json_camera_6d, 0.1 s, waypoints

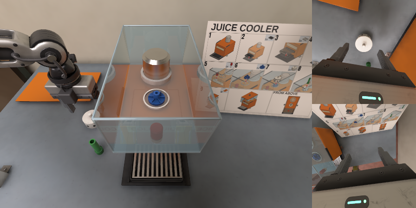R 340 -134 236, 0 50 87, 100 1 -1, 80. L -226 15 464, 0 63 77, 100 0 0, 86. Base. Head 0 51. Camera 445, 0 -63 -78
{"right": {"position": [0.340, -0.134, 0.236], "rotation": [0.013, -0.866, 0.500, 1.000, 0.010, -0.008], "gripper": 0.080}, "left": {"position": [-0.226, 0.015, 0.464], "rotation": [0.006, -0.774, 0.633, 1.000, 0.004, -0.005], "gripper": 0.086}, "base": [0.000, 0.000, 0.000], "head": [0.000, 0.889]}

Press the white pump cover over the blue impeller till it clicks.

{"right": {"position": [0.340, -0.134, 0.236], "rotation": [0.013, -0.866, 0.500, 1.000, 0.010, -0.009], "gripper": 0.080}, "left": {"position": [-0.225, 0.026, 0.477], "rotation": [0.000, -0.775, 0.632, 1.000, 0.002, 0.003], "gripper": 0.086}, "base": [0.000, 0.000, 0.000], "head": [0.007, 0.886]}
